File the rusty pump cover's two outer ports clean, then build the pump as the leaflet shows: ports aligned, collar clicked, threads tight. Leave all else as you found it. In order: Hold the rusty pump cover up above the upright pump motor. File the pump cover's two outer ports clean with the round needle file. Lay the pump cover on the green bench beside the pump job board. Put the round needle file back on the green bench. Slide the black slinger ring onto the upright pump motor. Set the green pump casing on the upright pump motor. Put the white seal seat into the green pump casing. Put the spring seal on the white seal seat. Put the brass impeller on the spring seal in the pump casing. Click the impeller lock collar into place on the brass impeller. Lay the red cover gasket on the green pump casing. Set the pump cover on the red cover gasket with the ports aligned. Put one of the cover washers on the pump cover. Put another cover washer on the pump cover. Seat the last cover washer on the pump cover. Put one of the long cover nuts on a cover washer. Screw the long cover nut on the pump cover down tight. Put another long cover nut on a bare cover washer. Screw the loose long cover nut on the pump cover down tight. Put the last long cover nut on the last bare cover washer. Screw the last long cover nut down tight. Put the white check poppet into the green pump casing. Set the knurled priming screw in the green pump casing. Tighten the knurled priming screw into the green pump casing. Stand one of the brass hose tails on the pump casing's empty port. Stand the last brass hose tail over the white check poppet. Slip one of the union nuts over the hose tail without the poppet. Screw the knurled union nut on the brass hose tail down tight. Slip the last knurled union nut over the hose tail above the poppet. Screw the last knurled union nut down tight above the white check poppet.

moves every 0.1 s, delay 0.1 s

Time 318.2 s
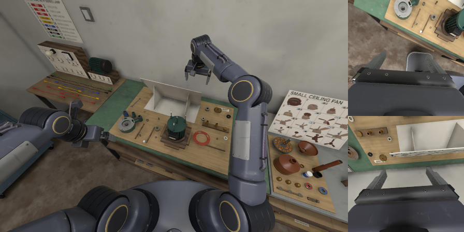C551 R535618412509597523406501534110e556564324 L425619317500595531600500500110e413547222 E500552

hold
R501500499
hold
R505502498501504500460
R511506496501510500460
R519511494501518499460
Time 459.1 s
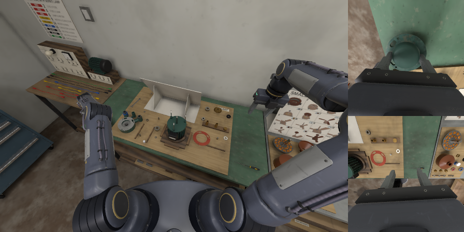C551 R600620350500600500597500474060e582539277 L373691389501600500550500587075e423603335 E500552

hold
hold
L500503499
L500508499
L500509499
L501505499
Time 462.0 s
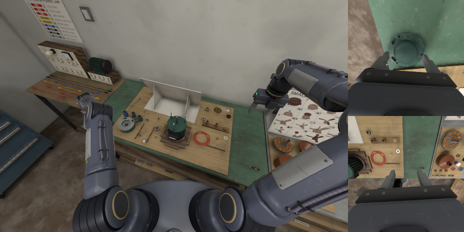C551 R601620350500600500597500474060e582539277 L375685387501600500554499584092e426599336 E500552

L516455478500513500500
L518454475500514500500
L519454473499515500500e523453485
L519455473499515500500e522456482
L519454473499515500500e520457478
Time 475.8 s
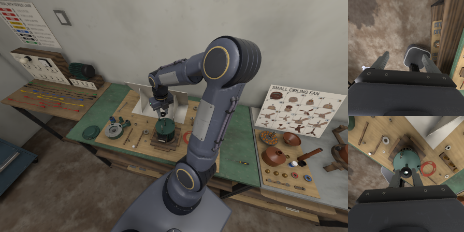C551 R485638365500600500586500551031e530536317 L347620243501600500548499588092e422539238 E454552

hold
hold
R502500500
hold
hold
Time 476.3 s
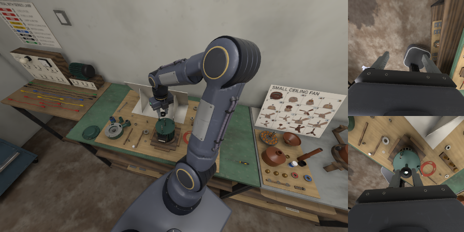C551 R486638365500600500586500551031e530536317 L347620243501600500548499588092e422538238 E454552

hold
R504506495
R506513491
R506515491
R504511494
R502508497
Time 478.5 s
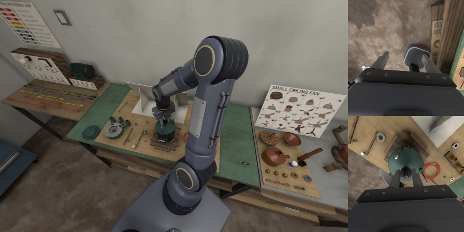C551 R488654362500600500586500551031e525538323 L348620243501600500548499588092e422538238 E454552

R501515499
R501511499
R501507499
hold
hold
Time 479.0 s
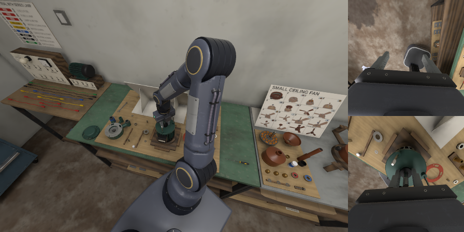C551 R488660362500600500586500551031e522540326 L348620243501600500548499588092e422538238 E454552

hold
R501499499500500500510
hold
hold
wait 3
R500493499
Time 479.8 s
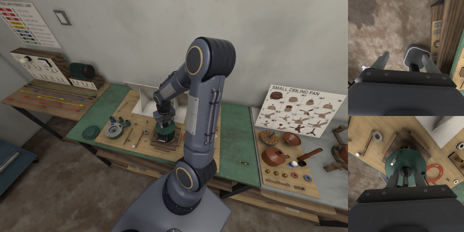C551 R488660362500600500586500551041e522540326 L348620243501600500548499588092e422538238 E454552

R500481499
R500467499
R500455499
R491456502500497500497
R475469505500493500500
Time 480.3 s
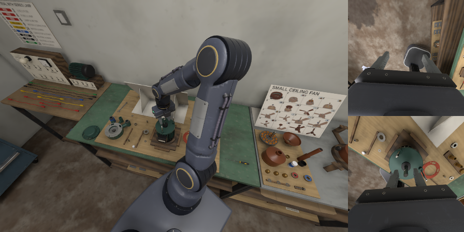C551 R487644362500600500586500551041e530536317 L347620243501600500548499588092e422538238 E454552

R460485508499490500500
R451497511500487500500
R448506511500486500500
R448514510500486500500
R450519510501487500500
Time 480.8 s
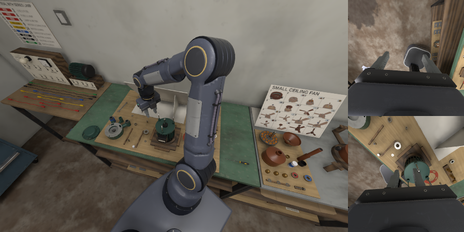C551 R462642368500600499571500570038e514541328 L348620243501600500548499588092e422538238 E454552

R451522511501487501500
R451524511500487501500
R453524510500488501500
R453524510501488501500
R452524511501488501500
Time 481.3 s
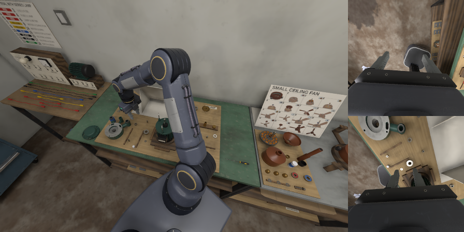C551 R438653373500600499555501583038e492554339 L348620243501600500548499588092e422538238 E454552

R452524511501487500500
R453524511501487500500
R453523510501488501500
R455522510500488501500
R462519509500490501500
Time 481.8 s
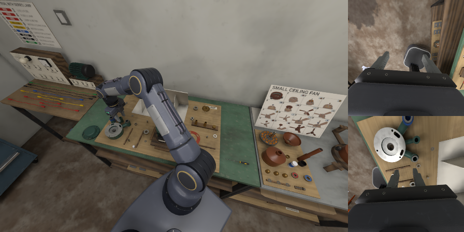C551 R412666379500600500535500594038e472576344 L348620243501600500548499588092e422538238 E454552

R472515507501493501500
R482509504501495501500
R492503502
hold
hold
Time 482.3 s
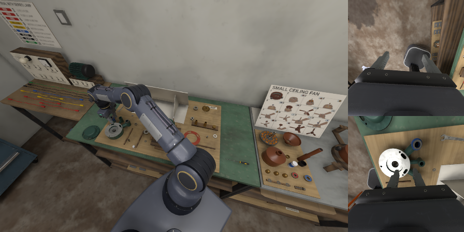C551 R401672382500600500525500597038e465586344 L348620243501600500548499588092e422538238 E454552

hold
R501511500
R501523499
R502527499
R501522500
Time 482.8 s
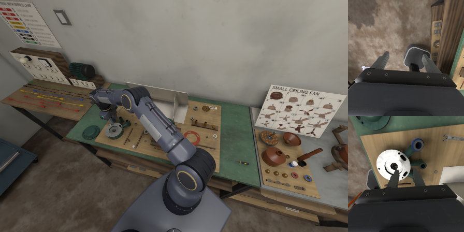C551 R401679381500600500525500597038e464590345 L348620243501600500548499588092e422538238 E454552

R501517500
R501514500
R501512500
R501511499
R501509499
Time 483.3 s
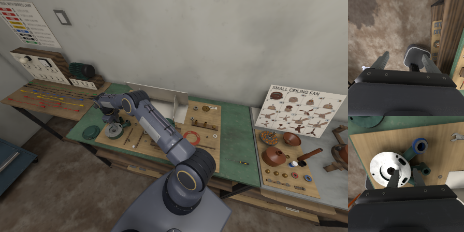C551 R401687382500600500525500597038e463595345 L348620243501600500548499588092e422538238 E454552

R501505500
R501502500
hold
R501500499500500500462
hold
hold
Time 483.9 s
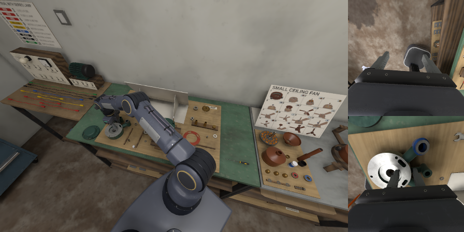C551 R401689382500600500525500597027e462597345 L348620243501600500548499588092e422538238 E454552

hold
R501500499500500500500
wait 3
R501496499
R501492499
R503486499
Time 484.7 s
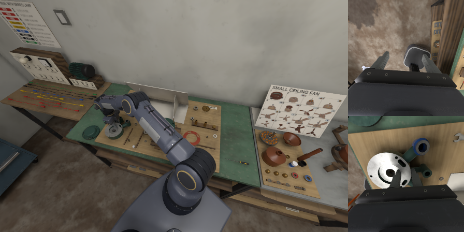C551 R401689381500600500524500597027e463596345 L348620243501600500548499588092e423538238 E454552

R506479499
R510472499
R514470498
R520465498498500501500
R523465498
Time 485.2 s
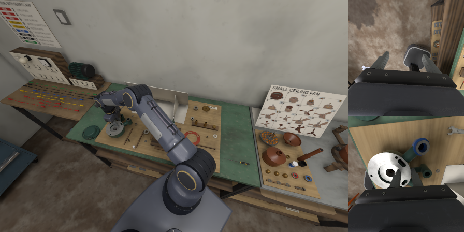C551 R408679381501600501524499597027e469584345 L348620243501600500548499588092e423538237 E454552

R525467498
R527469497
R527469498
R527468497
R528468497
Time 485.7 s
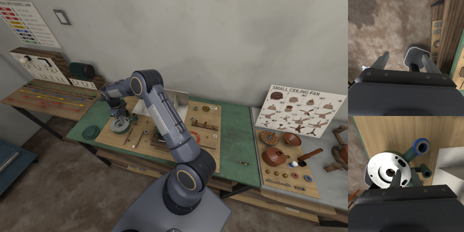C551 R422666380500600501524499597027e481568344 L348620243501600500548499588092e423538237 E454552

R527468498
R527468498
R527469498
R527469497
R527469497
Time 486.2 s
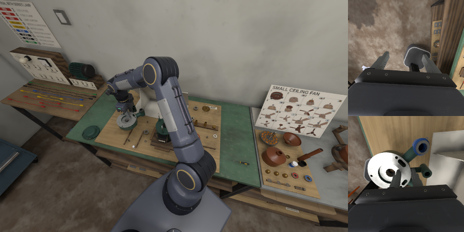C551 R436654379500600501524499597027e494556341 L348620243501600500548499588092e423538237 E454552

R527469497
R527469497
R527469497
R527469497
R527471497
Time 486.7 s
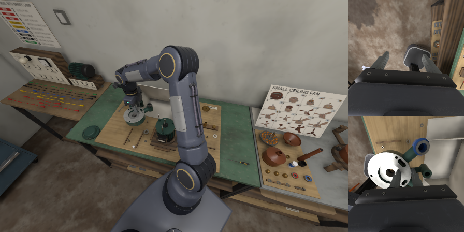C551 R450641378500600501524499597027e507547335 L348620243501600500548499588092e422538237 E454552

R529472497
R530476497
R530480497
R527485497
R524488497
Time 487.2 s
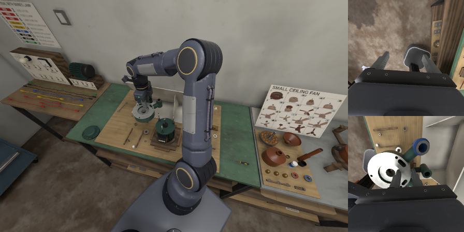C551 R465633377500600501524499597027e519542329 L348620243501600500548499588092e422538238 E454552

R521490497
R518492497
R511493498
hold
hold
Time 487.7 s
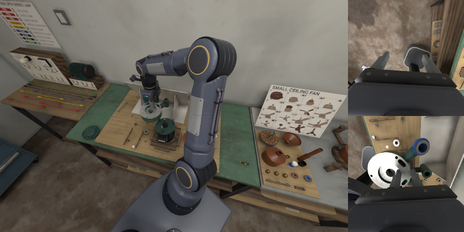C551 R473632377500600501524499597027e523540326 L348620243501600500548499588092e422538238 E454552

hold
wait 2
R500492497
R500492497498500501500
hold
R500493498
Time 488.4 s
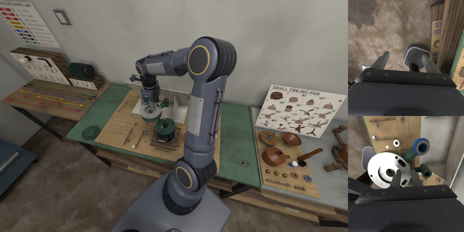C551 R473632377500600500524500597027e523540326 L348620243501600500548499588092e422538238 E454552

hold
hold
R507493496
R514494494
R522496492498500500500
R525497491
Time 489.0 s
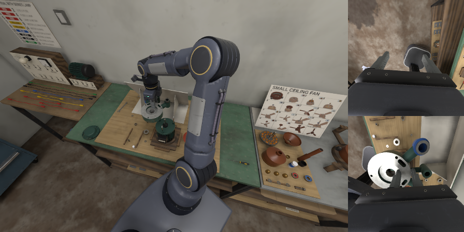C551 R476632376500600500524500597027e526539323 L348620243501600500548499588092e422538237 E454552

R527497491498500500500
R526496492498499500500
R522495493
R517495494498500500500
R509494496
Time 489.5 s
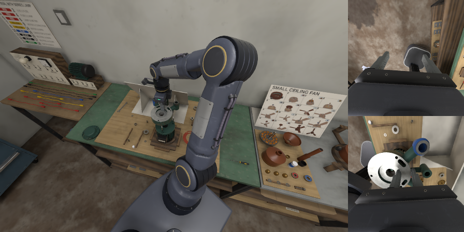C551 R489634372500600499523501597027e532537318 L348620243501600500548499588092e422538238 E454552

hold
hold
hold
hold
R501496497
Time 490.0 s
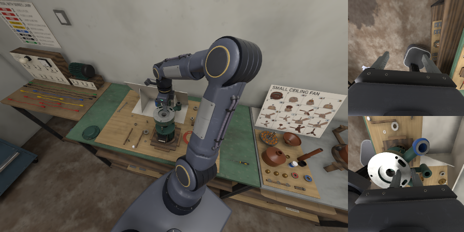C551 R490634372500600499524501597027e532537318 L348620243501600500548499588092e422538238 E454552

R501499497
R501500498
R500498498498500501500
R500496498
hold
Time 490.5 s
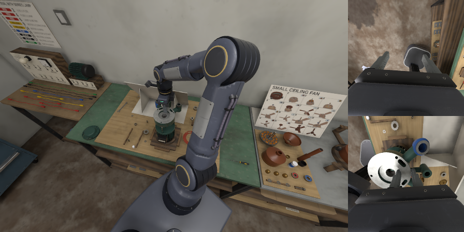C551 R490637372500600498523502597027e531538319 L348620243501600500548499588092e422538238 E454552

hold
R500498498
R500503498
R501505498
R500505498
R500505497
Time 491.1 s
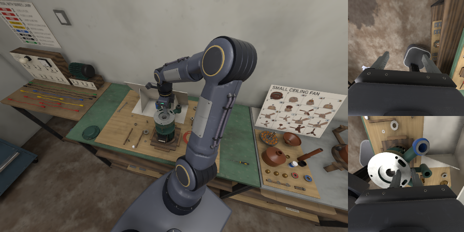C551 R490641372500600499523501597027e530538321 L348620243501600500548499588092e422538238 E454552

R500505498
R500504498
R500504498
R500504497
R500503498
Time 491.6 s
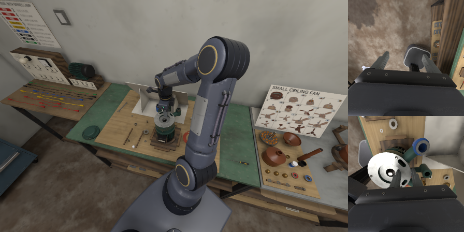C551 R490647372500600499523501597027e528540324 L348620243501600500548499588092e422538238 E454552

R500500498
R500498498
R500496498
hold
hold
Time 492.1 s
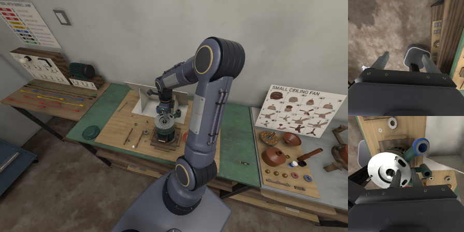C551 R490650372500600498523502597027e527540326 L348620243501600500548499588092e422538238 E454552

R500501498501500500511
hold
hold
hold
hold
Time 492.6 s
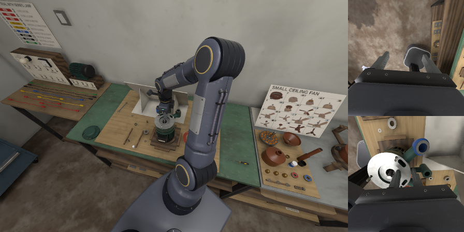C551 R490650373500600500523500597038e527540326 L347620243501600500548499588092e422539238 E454552

hold
R501494498
R501481498
R508472498500500500504
R520470496
R535479494
